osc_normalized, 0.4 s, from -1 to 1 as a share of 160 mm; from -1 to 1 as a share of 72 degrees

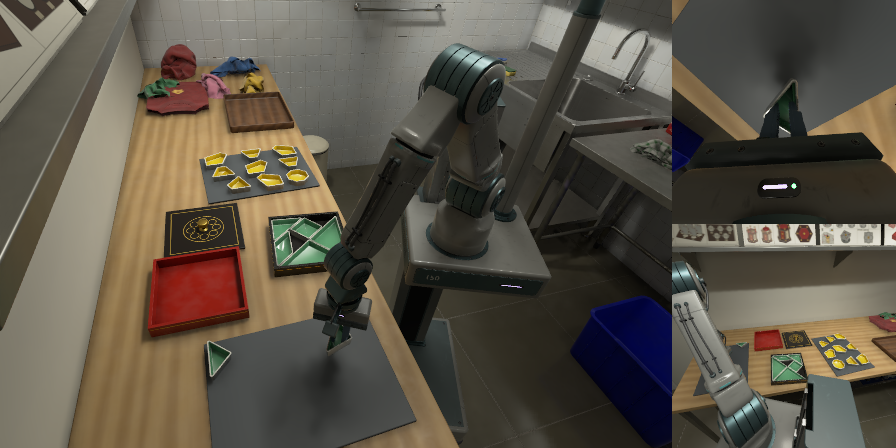R 364 -291 85, 1 -1 -100, -13 -99 0, 13. Base. Camera 839 -302 802, -77 -2 -64, -8 99 6

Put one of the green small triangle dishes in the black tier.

[-0.603, -0.401, 0.004, 0.001, 0.002, -0.213, 0.67, 0.000, 0.000, 0.000]
